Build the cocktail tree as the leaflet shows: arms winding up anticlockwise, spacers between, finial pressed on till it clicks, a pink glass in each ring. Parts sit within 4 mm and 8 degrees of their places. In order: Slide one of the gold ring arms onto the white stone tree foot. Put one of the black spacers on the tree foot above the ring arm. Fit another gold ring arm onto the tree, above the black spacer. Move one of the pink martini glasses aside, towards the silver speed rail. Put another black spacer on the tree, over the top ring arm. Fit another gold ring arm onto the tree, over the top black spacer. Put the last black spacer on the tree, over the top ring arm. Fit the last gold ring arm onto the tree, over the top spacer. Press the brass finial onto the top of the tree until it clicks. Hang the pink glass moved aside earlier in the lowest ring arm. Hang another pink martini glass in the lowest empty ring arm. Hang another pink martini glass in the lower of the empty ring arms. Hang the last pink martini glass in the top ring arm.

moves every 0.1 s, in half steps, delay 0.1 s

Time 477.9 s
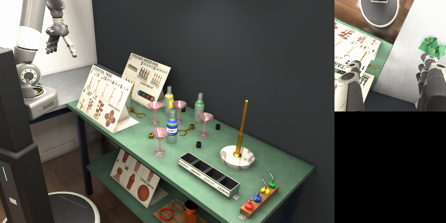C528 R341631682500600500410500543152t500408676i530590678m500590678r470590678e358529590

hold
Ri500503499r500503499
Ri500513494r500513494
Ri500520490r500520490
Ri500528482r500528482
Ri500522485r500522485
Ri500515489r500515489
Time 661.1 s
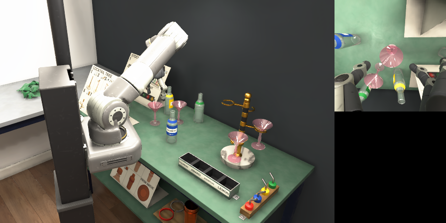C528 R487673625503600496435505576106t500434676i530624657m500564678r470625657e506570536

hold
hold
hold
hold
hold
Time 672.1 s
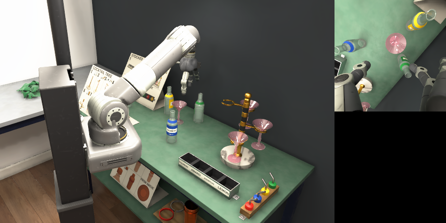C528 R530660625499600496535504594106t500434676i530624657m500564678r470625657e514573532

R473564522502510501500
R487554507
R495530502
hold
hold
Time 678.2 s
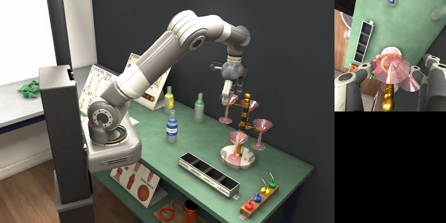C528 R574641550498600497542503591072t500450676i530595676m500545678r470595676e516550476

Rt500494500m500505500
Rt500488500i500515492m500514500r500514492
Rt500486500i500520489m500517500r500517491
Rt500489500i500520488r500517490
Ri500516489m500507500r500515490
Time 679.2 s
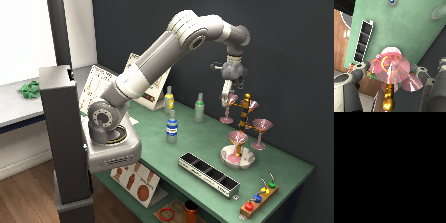C528 R574641550498600497542503591107t500434676i530624657m500564678r470624657e516550476

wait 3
R498480499
R498460499
R500442500
R500432500
R500422500e482484504
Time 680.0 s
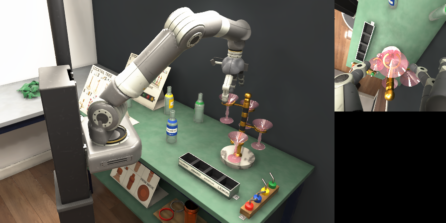C528 R574631550499600497542503591107t500434676i530624657m500564678r470624657e512546477

R500418500e484488505
R501418498
R500424500
R500438500
R500454500
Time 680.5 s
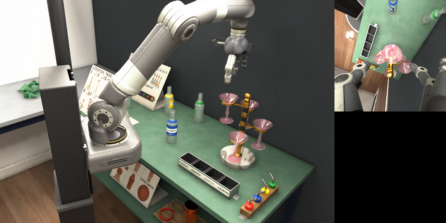C528 R574611550499600497542503591107t500434676i530624657m500564678r470624657e508543479

R500476500
hold
hold
hold
hold
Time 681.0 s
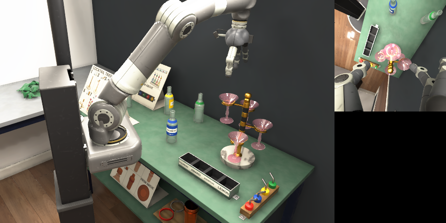C528 R574604550498600497542503591107t500434676i530624657m500564678r470624657e507543481

hold
hold
hold
hold
hold
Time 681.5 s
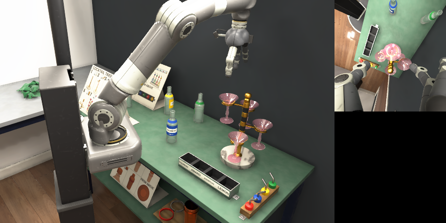C528 R574604550498600497542503591107t500434676i530624657m500564678r470624657e507543481

done
